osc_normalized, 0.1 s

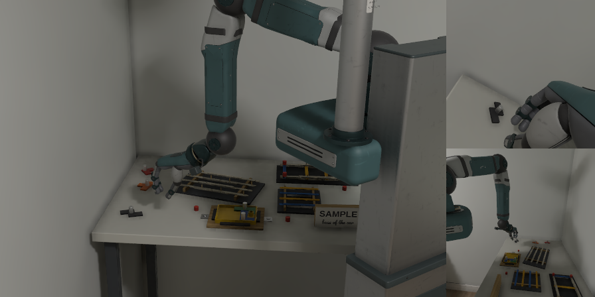R 500 280 80, 22 15 -96, 84 47 26, 16, tips 15 31 125, 21 62 126, 4 63 126. Camera -823 923 768, 79 -50 -36, -53 -85 0

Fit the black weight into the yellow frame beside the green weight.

[0.093, 0.102, -0.027, -0.064, 0.102, 0.019, 0.66, 0.000, 0.000, 0.000, 0.000, 0.000, 0.000, 0.000, 0.000, 0.000]
